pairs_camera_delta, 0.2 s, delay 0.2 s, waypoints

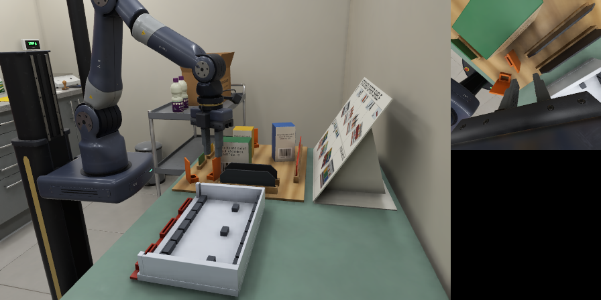R -34 4 893, 3 95 32, 80 17 -58, 30. Base. Camera 1254, -3 -95 -32

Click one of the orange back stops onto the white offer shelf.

position x=+2 y=-4 z=+9 rotation rx=-0.1 ry=-2.8 rz=-0.9 grip=-5 | base forward=+1 left=+0 turn_left=+0.0
